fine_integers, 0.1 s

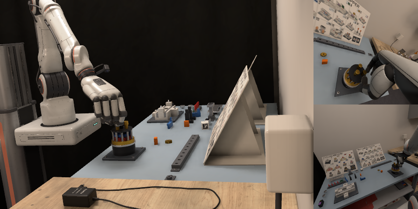R 442 -294 113, 5 -3 -100, 84 -54 5, 5, tips 27 49 154, 25 89 158, 9 62 105, -14 58 94, -30 56 84. Base. Camera 936 -1484 424, -26 95 -19, 96 25 -9
44247,-29406,11304,27162,14862,459,487,2670,4921,15407,2456,8901,15753,862,6174,10550,-1389,5755,9354,-2983,5568,8438,0,0,0

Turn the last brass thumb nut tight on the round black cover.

45383,-30602,11362,27177,14838,466,292,2533,4788,15377,2538,8188,15452,833,6223,10504,-1395,5755,9271,-2947,5574,8447,-22,-15,-3
